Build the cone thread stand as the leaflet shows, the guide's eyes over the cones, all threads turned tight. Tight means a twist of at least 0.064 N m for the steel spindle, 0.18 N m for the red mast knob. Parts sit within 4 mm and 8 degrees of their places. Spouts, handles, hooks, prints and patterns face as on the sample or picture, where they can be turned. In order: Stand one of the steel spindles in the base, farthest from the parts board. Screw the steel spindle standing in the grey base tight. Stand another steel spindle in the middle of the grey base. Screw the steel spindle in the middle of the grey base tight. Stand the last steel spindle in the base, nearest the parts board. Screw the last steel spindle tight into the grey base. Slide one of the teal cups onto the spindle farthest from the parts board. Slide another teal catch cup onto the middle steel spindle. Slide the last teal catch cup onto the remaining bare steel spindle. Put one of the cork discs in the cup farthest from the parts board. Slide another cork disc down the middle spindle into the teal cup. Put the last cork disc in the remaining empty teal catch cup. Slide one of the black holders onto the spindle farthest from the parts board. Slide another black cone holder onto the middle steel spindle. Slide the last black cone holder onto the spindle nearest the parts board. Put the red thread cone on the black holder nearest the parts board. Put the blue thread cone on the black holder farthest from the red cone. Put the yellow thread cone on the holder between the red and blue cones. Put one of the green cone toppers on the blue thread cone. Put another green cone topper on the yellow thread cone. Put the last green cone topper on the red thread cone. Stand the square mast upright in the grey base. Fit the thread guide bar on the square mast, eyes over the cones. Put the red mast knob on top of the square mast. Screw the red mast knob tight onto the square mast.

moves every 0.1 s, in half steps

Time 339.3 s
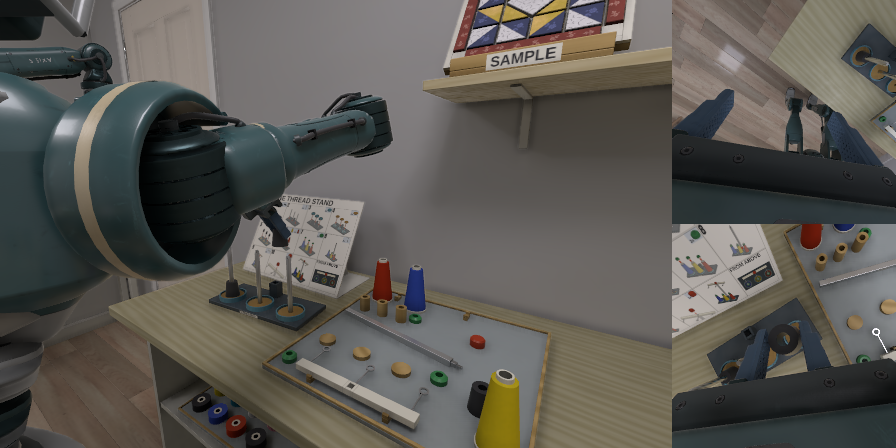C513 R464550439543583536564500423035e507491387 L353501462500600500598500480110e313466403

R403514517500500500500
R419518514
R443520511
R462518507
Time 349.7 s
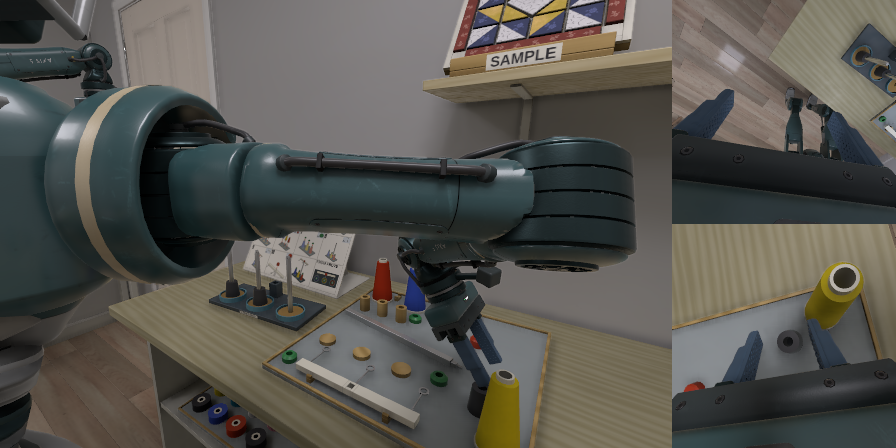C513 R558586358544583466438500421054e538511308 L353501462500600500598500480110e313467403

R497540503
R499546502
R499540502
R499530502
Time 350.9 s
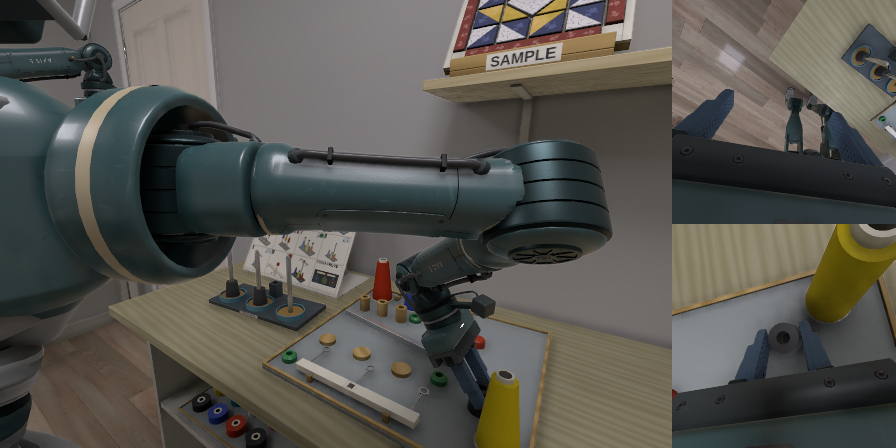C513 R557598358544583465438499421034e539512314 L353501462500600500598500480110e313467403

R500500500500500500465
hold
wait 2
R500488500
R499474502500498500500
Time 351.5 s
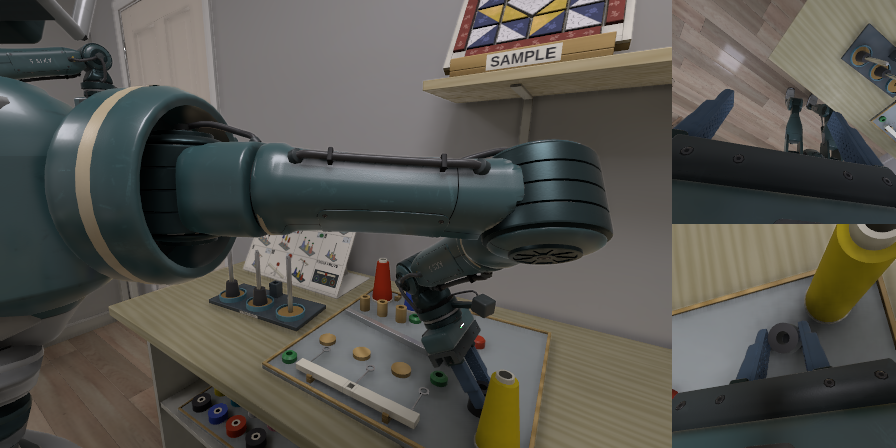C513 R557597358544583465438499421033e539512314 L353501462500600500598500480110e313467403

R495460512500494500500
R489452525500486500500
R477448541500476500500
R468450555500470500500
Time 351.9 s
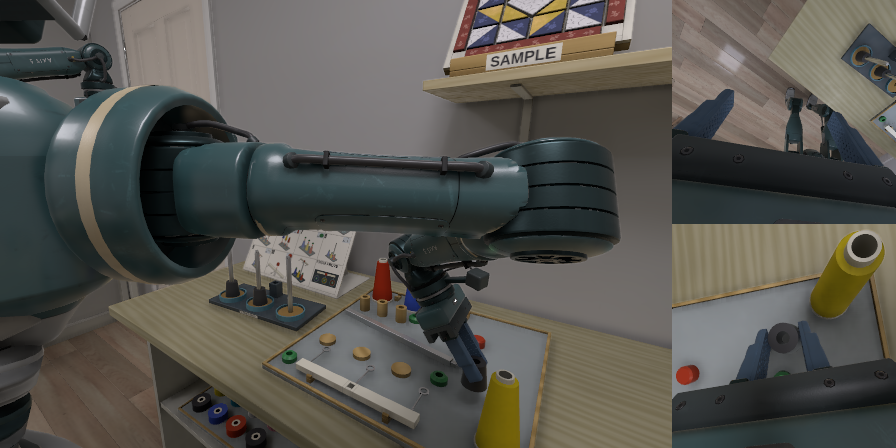C513 R555587363547583470447499415033e539511312 L353501462500600500598500480110e313467403

R463454563498466499500
R460458564498464499500e505490534
R458460564500464500500e505490534
R455464564502462501500e505490534
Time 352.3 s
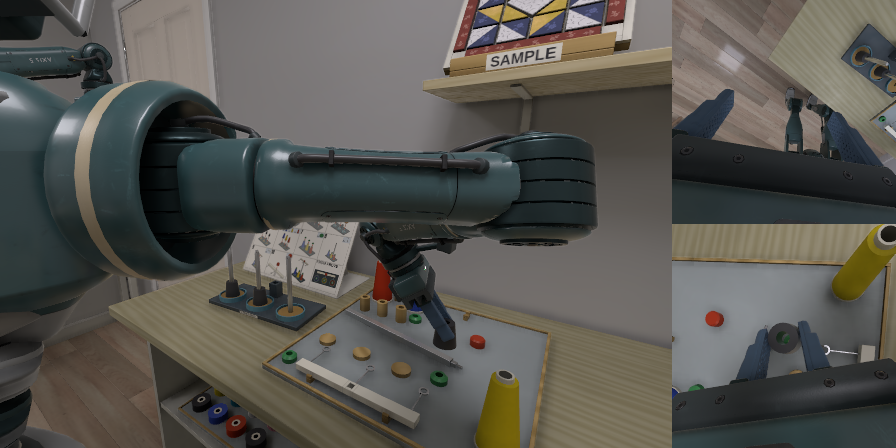C513 R546578377553583483471499404033e540509319 L353500462500600500598500480110e313466403

R453468563500462500500e504492538
R452468561501464498500e501488541 Le501498498
R449470559501464498500
R447472557500462500500
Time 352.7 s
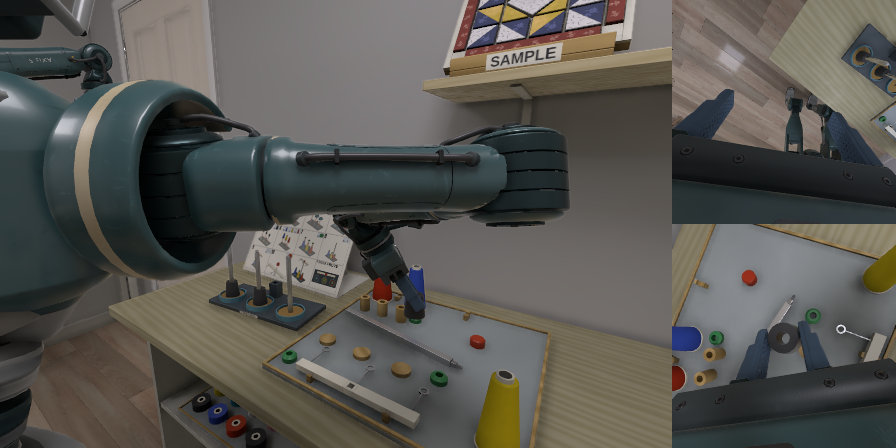C513 R536571391556583499499500400033e540507327 L353501462500600500598500480110e313466403

R444474555500462500500
R443474554500462500500
R441474552500464500500
R440476551502464501500e493482542
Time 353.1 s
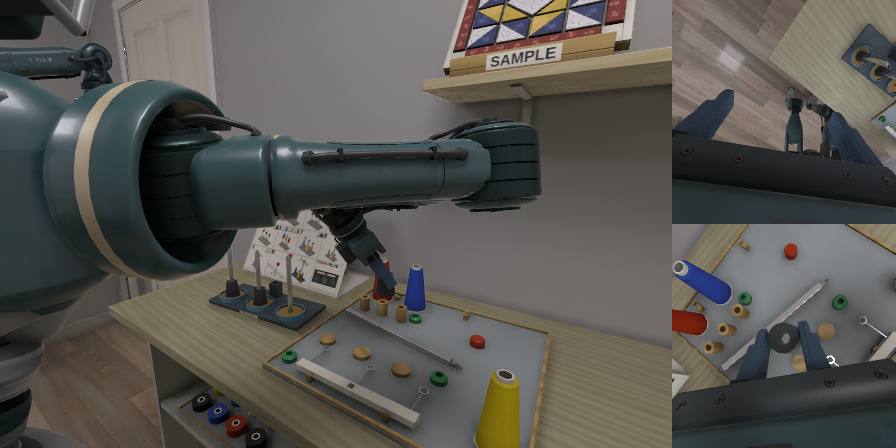C513 R523565402555583514526499404033e540505337 L353501462500600500598500480110e313466403

R437478548502462501500
R436478545500462500500
R433478543500464500500
R432480542500464500500
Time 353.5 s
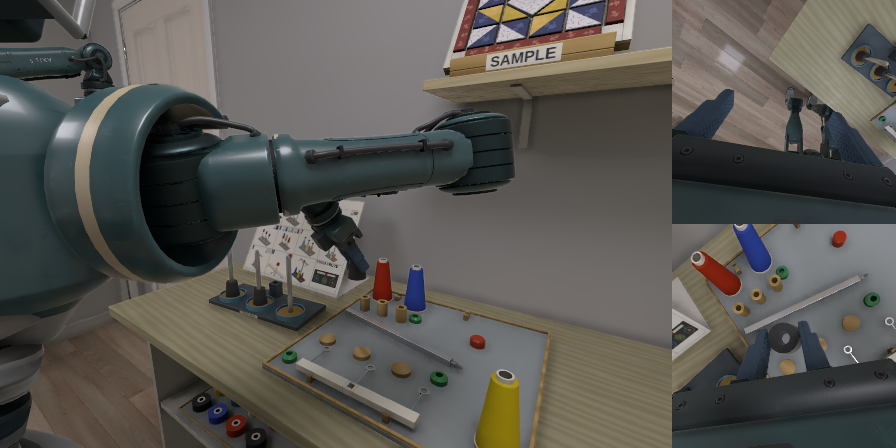C513 R509560412548583529552500415033e537502346 L353501462500600500598500480110e313466403

R430482540500462500500
R430484537502462501500
R429484533502462501500e483482538
R427486532500462500500
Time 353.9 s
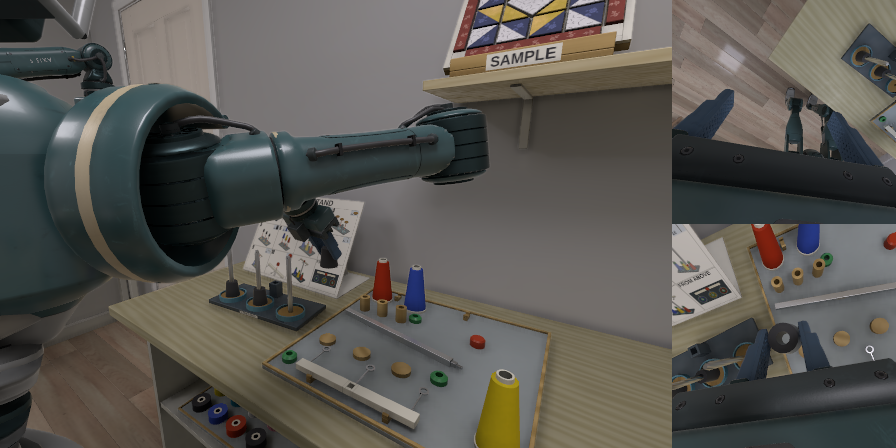C513 R494557420538583541574500433033e534499355 L353501462500600500598500480110e313466403

R426488531500464500500
R425492528500464500500
R432494523500466500500
R442498518500472500500
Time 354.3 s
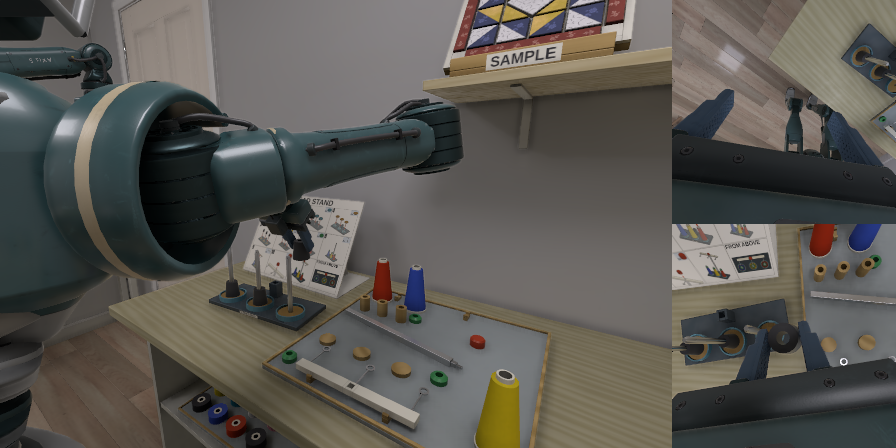C513 R478555426526583550589499455033e530497364 L353501462500600500598500480110e313466403

R457500513502478501500e486492519
R471500509500486503500
R486500504499492502500
hold
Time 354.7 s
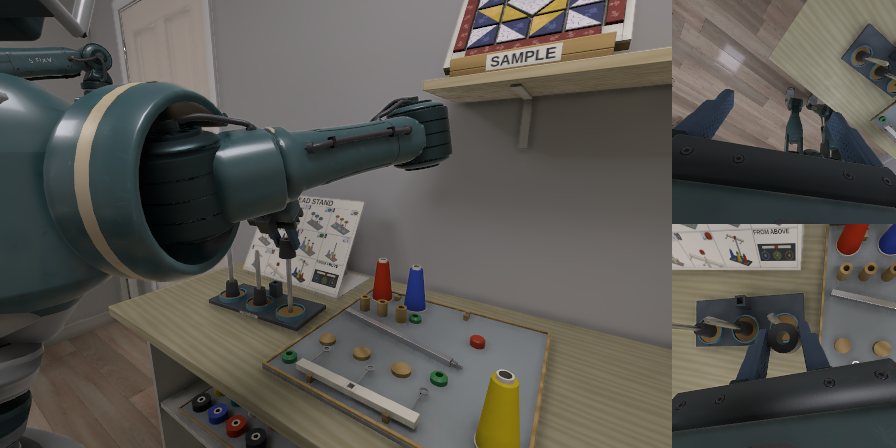C513 R472555429519583552594500465033e528496367 L353501462500600500598500480110e313466403

hold
hold
R497500521
R496502541
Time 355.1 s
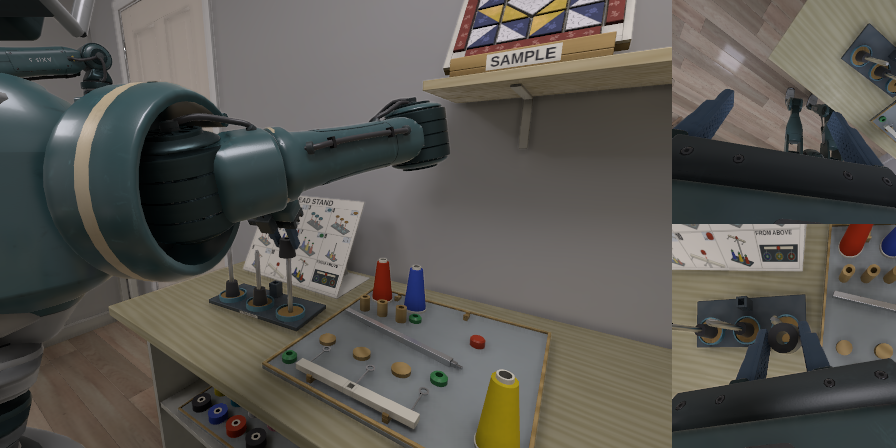C513 R471555431519583552594500466033e527496368 L353501462500600500598500480110e313466403

R495504549498500499500
R496506541
R496508526
R499512513
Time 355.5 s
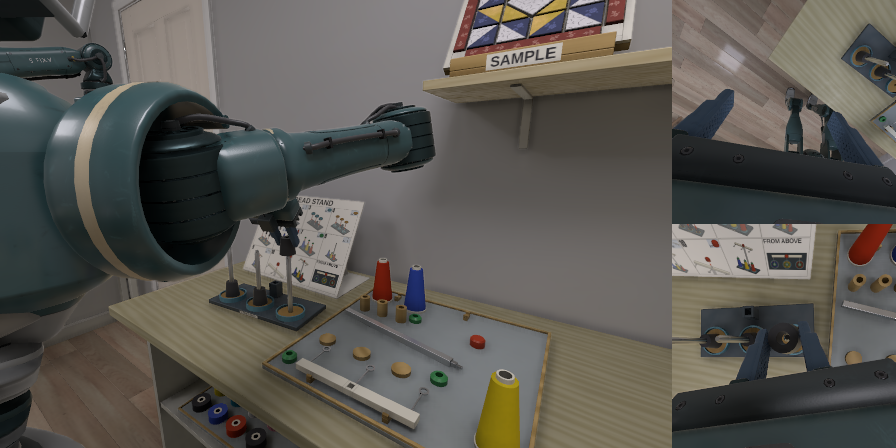C513 R470557439520583552594499466033e524497373 L353501462500600500598500480110e313466403

R500516506
R499518502
R498522499
R500528500
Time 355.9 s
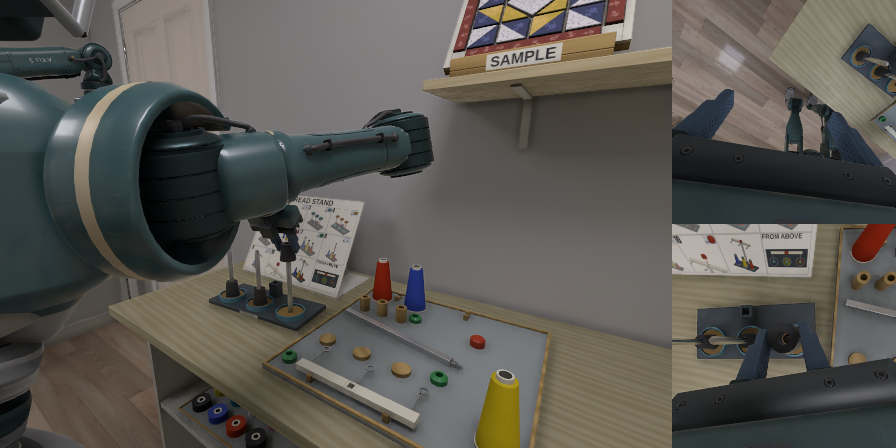C513 R470561439520583552594499466033e523499374 L353501462500600500598500480110e313466403

R500540500e498514506
R502554501e495520509
R502570501e492532512
R502578501e492538512
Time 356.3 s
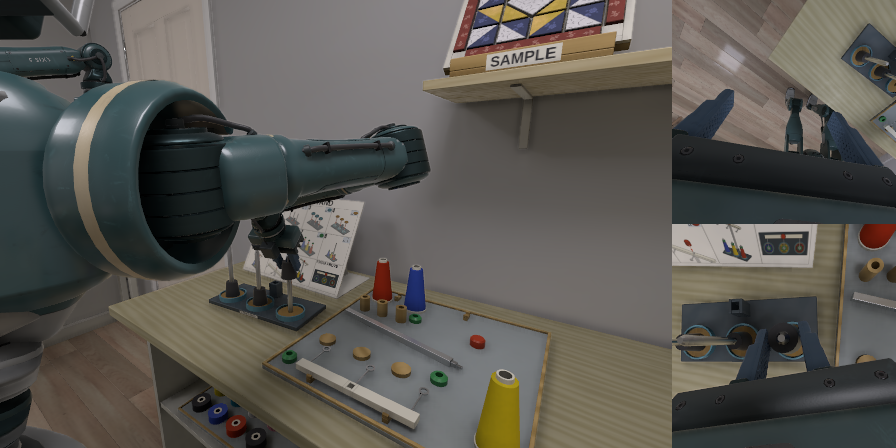C513 R470574439520583552594499466033e522504376 L353501462500600500598500480110e313465403

R499582502
R499580502
R500574503
R500564503
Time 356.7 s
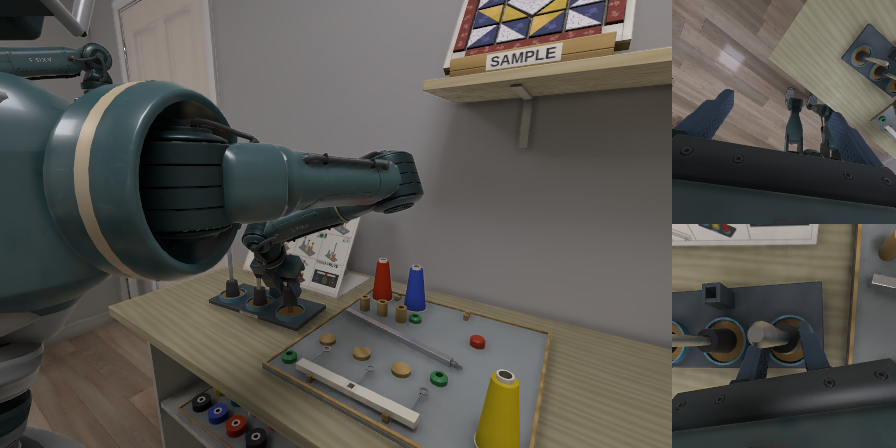C513 R470590439520583552594499466033e521513378 L353501462500600500598500480110e313466403

R500540503
R500516503
hold
R500500503
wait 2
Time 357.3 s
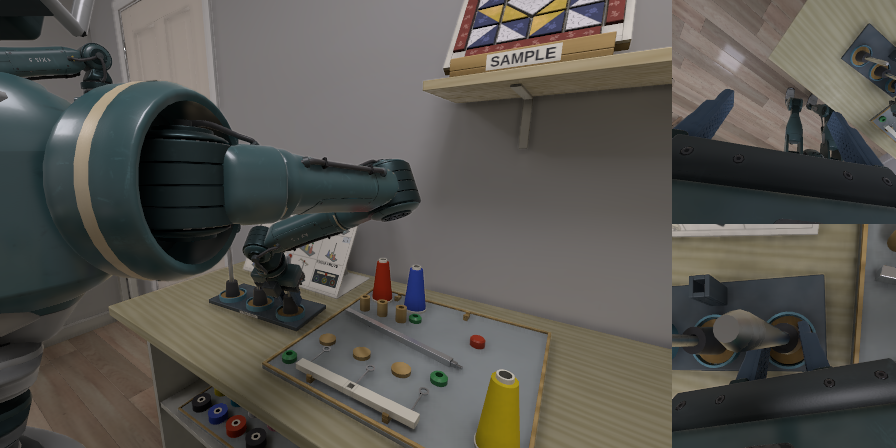C513 R470594439520583552594499466033e520516378 L353501462500600500598500480110e313466403

R500500503500502500510
hold
hold
hold
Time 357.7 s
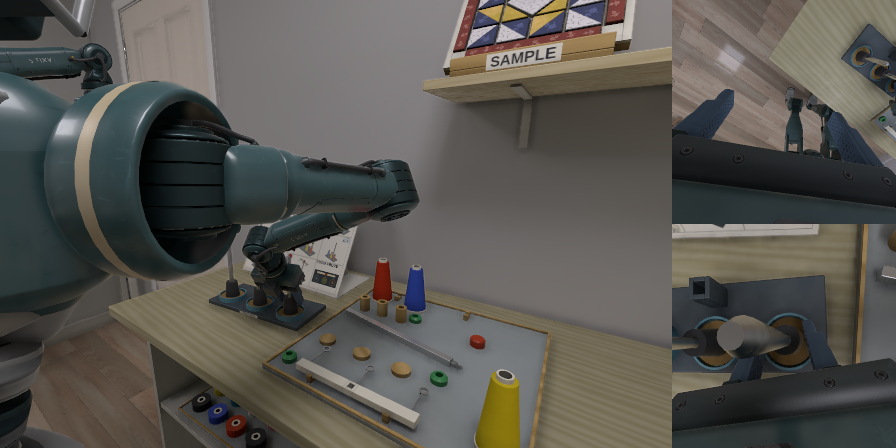C513 R470594439520583551594499465043e519516379 L353501463500600500598500480110e313466403

R500490500e503488500
R500474500e503480500
R500468500e505480497
R502470501e507482495
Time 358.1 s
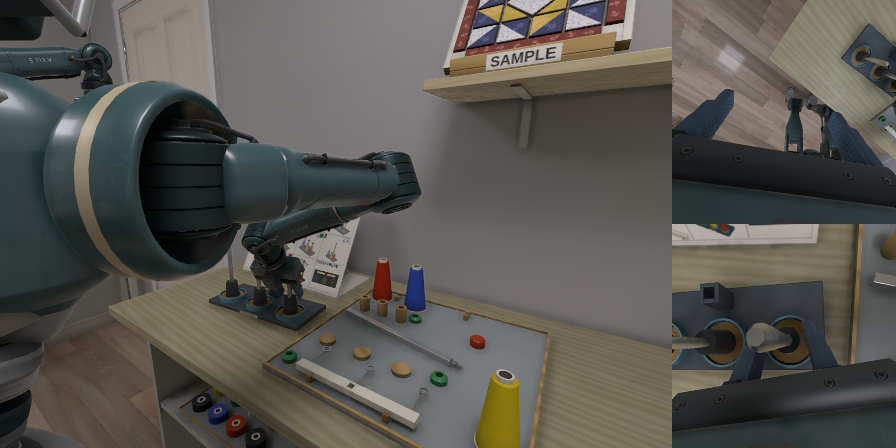C513 R470589439520583551594499465043e520513379 L353501462500600500598500480110e313466403

R502480501
hold
hold
R500500500500498500473
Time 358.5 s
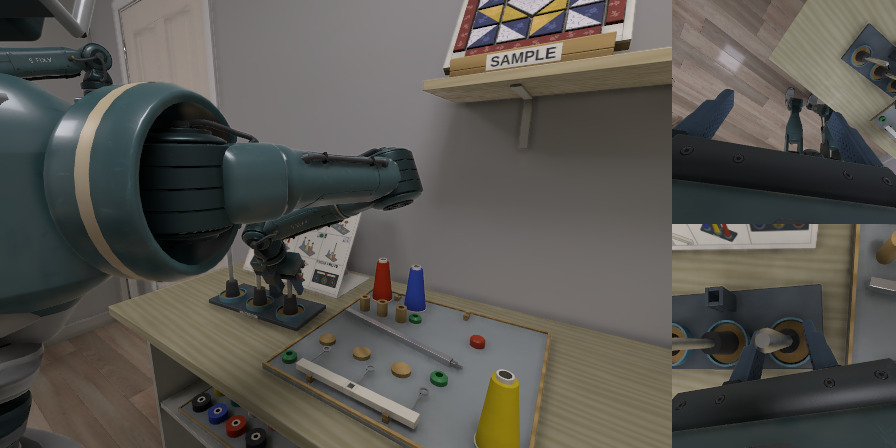C513 R471587440520583551594499465043e520512378 L353501462500600500598500480110e313466403

hold
hold
hold
hold
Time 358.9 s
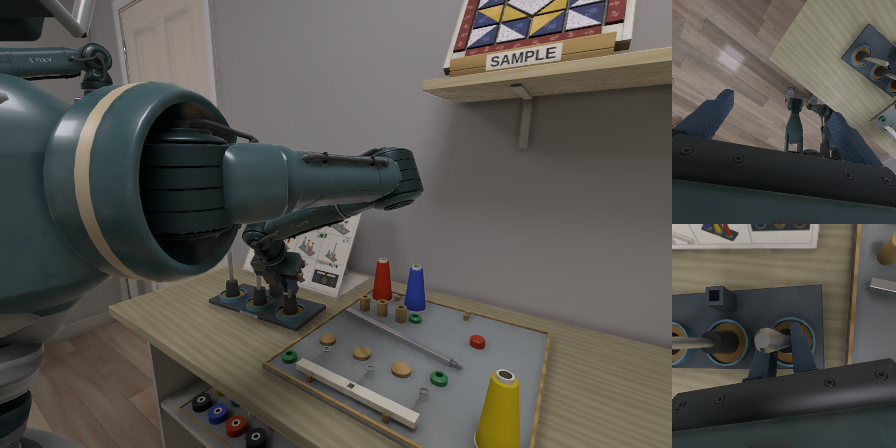C513 R471587440520583552594499466016e521512378 L353501462500600500598500480110e313466403

hold
R500502500
R500506500
R500512500
R500518500
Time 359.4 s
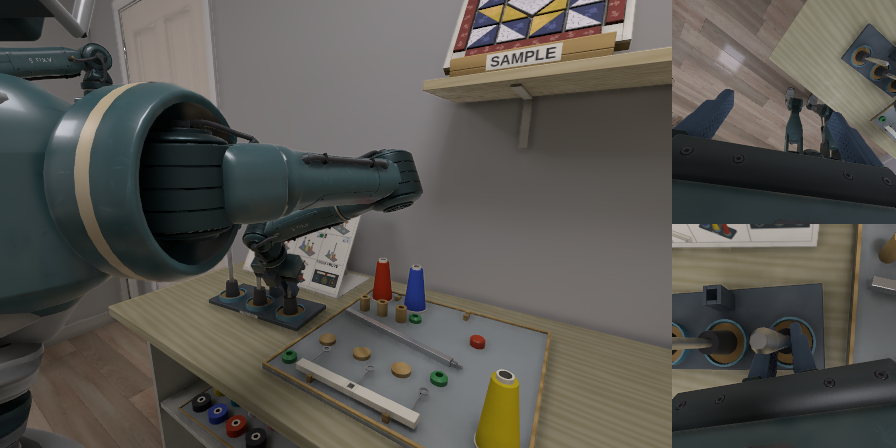C513 R471589440520583552594499466016e520513378 L353501462500600500598500480110e313466403

R500520500
R500524500
R500532500
hold
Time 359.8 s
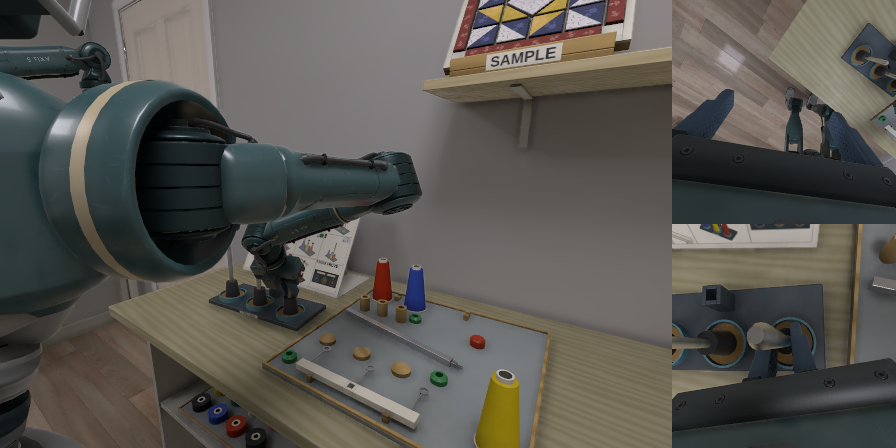C513 R471589440520582553594499466016e520514378 L353500462500600500598500480110e313466403

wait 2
R500532500
R500530500
R500518500
R500504500496500502524
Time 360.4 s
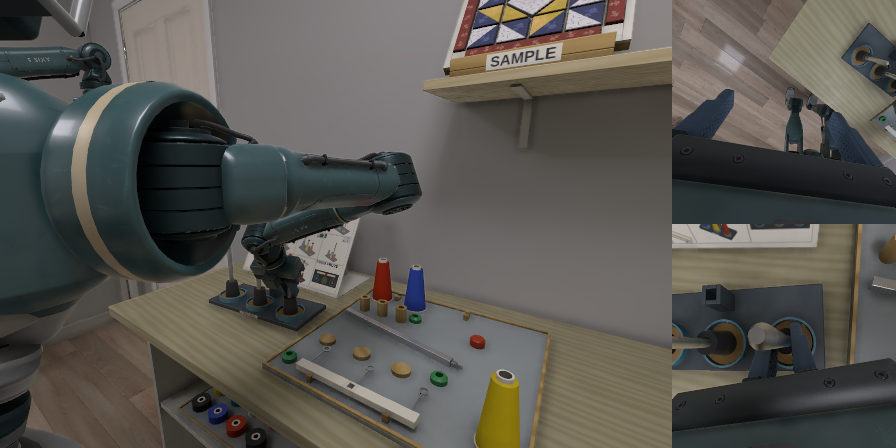C513 R471589440520583553594499466016e520514378 L353501462500600500598500480110e313466403

R500502500
hold
R498502499
hold
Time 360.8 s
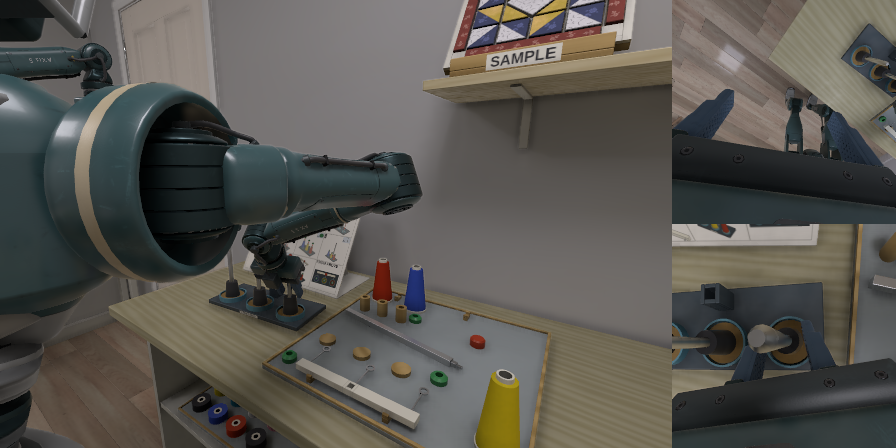C513 R470589440520583552594499466040e520514378 L353501463500600500598500480110e313466403

hold
R500496500
R500484500
R500466500e505474497
R500442500e507462495
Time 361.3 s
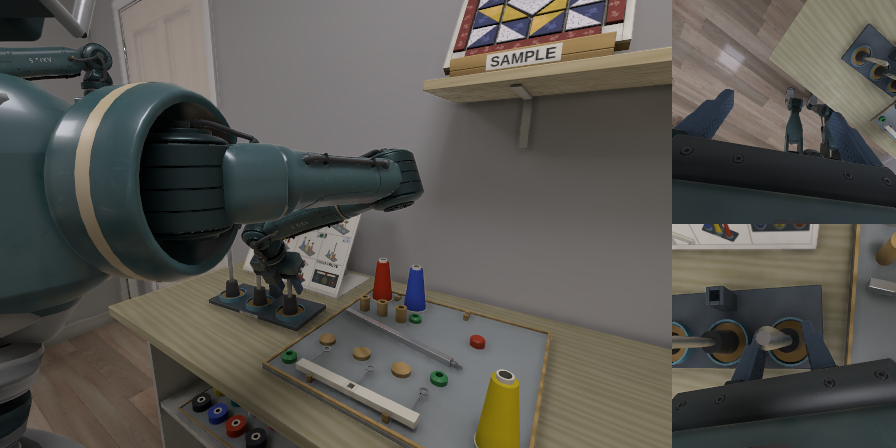C513 R471586440520583552594499466040e521511378 L353501462500600500598500480110e313466403

R500424500e509458489
R500406500e509450487
R506398500
R530408511497500500500
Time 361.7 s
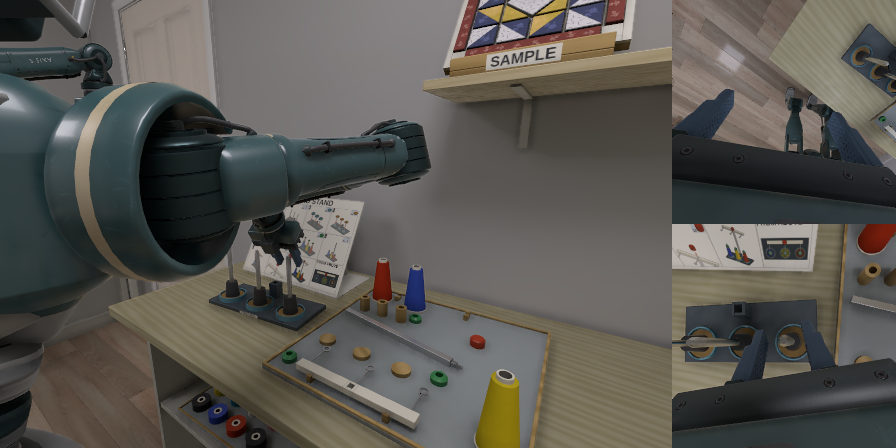C513 R471566440520583552594499466040e523501375 L353501462500600500598500480110e313466403

R561430521493500502500
R586456530492498503500
R597478534492498503520
R602492538492498503500e522498463
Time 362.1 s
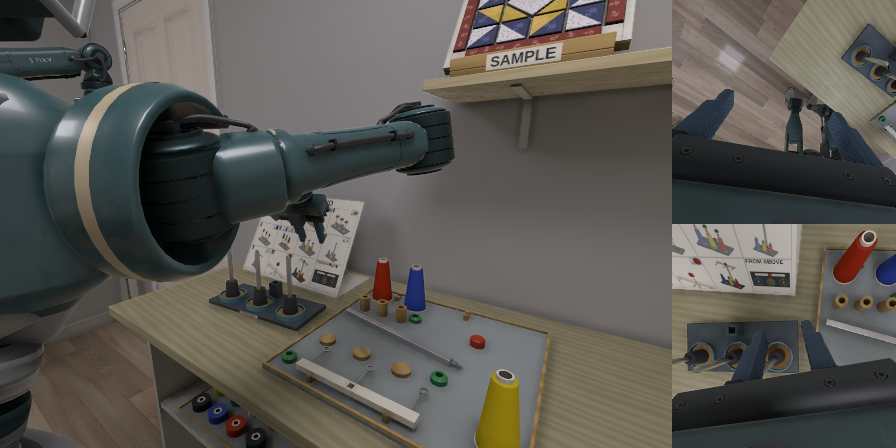C513 R488556446518586547594499466041e529498365 L353501462500600500598500480110e313466403

R602500538492498503500
R603506537492498503500
R602514536492498503500
R600522537492498503500
